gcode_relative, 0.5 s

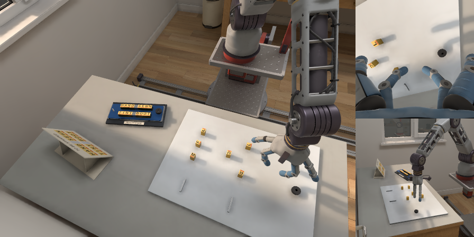R 831 247 98, -1 -1 -100, 34 94 -1, 126, tips 19 -99 131, 18 103 128, -18 24 146, -18 -24 146. Camera 1184 109 758, -50 -29 -82, -39 92 -8

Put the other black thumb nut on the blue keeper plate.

G91 G1 X23.2 Y68.1 Z-10.3 A0.1 B0.0 C44.5 S126.1
